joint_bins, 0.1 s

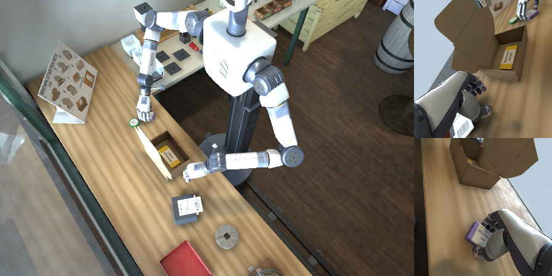R joints 16 66 -67 94 79 -11 -32, 380 -322 816, 1 1 -100, 72 69 2, 48, tips 16 15 124, 21 78 125, 4 77 125, -12 76 122, -28 90 109. L joints 1 44 -26 113 47 -55 -14, 429 200 928, 1 0 -100, -70 71 0, 36, tips 15 -21 124, 21 -72 125, 4 -73 126, -13 -73 121, -28 -75 109. Torso joints 882. Base. Camera 759 661 2244, -33 -39 -86, -77 63 2

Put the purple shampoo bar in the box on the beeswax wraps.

127 130 130 131 124 127 133 88 128 128 128 128 128 128 128 128 128 128 128 128 128 128 128 128 128 128 128 128 128 128 96 128 128 128 128 128 128 128 128 128 128 128 128 128 128 128 128 128 128 128
